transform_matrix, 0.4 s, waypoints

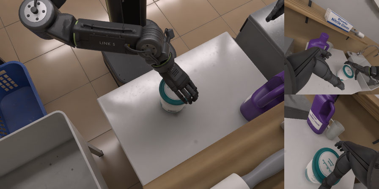R 572 -154 988, 0 5 -100, 94 34 2, 81, tips 12 -29 92, 18 106 93, 3 107 94, -11 105 93, -23 95 80. L 525 123 1158, -6 -92 -39, -98 -3 22, 81, tips 13 10 103, 18 -89 104, 3 -89 105, -11 -90 102, -24 -88 86. Camera 784 -396 1713, -31 17 -94, 49 87 -1
right matrix: -0.345 0.939 0.003 0.572 0.938 0.344 0.050 -0.154 0.046 0.019 -0.999 0.988; gripper: 0.081; thumb: 0.012 -0.029 0.092; index: 0.018 0.106 0.093; middle: 0.003 0.107 0.094; ring: -0.011 0.105 0.093; little: -0.023 0.095 0.080
left matrix: 0.212 -0.975 -0.065 0.525 -0.395 -0.025 -0.918 0.123 0.894 0.220 -0.390 1.158; gripper: 0.081; thumb: 0.013 0.010 0.103; index: 0.018 -0.089 0.104; middle: 0.003 -0.089 0.105; ring: -0.011 -0.090 0.102; little: -0.024 -0.088 0.086

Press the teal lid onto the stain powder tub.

right matrix: -0.330 0.941 -0.081 0.541 0.903 0.339 0.264 -0.165 0.276 0.014 -0.961 1.032; thumb: 0.012 -0.032 0.089; index: 0.018 0.110 0.089; middle: 0.004 0.110 0.091; ring: -0.011 0.112 0.088; little: -0.025 0.104 0.071
left matrix: 0.211 -0.975 -0.064 0.524 -0.395 -0.025 -0.918 0.123 0.894 0.219 -0.390 1.158
